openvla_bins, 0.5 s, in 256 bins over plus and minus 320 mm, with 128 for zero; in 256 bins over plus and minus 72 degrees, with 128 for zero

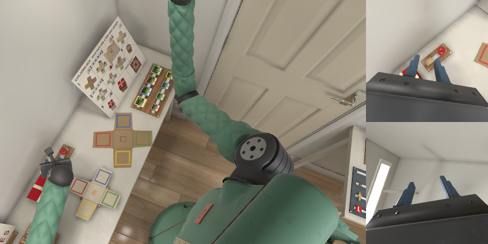R -75 -576 689, -33 -86 -39, -30 -30 91, 64. L -561 168 1113, -54 -16 82, 84 -15 52, 38. Base. Camera 2076, 12 -38 -92

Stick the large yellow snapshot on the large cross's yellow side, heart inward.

81 144 153 133 172 101 147 118 132 144 122 148 52 88 128 128 128
